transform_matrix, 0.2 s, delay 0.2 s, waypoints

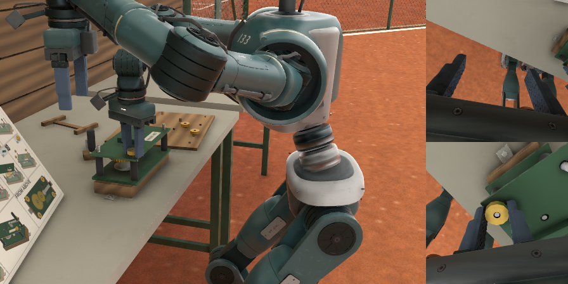R 374 65 115, 0 -1 -100, 83 -56 0, 28. L 417 322 317, 0 0 -100, 0 -100 0, 80. Base. Camera 120 1163 559, 6 -93 -35, -100 -7 2
right matrix: 0.562 0.827 -0.001 0.374 0.827 -0.562 -0.005 0.065 -0.005 0.002 -1.000 0.115; gripper: 0.028
left matrix: 1.000 0.002 -0.004 0.417 0.002 -1.000 -0.001 0.322 -0.004 0.001 -1.000 0.317; gripper: 0.080
base: 0.000 0.000 0.000

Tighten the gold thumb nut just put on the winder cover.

right matrix: 1.000 0.001 0.000 0.373 0.001 -1.000 -0.011 0.066 0.000 0.011 -1.000 0.116; gripper: 0.019
left matrix: 1.000 0.002 0.000 0.416 0.002 -1.000 -0.001 0.322 0.000 0.001 -1.000 0.317
base: 0.000 0.000 -0.001
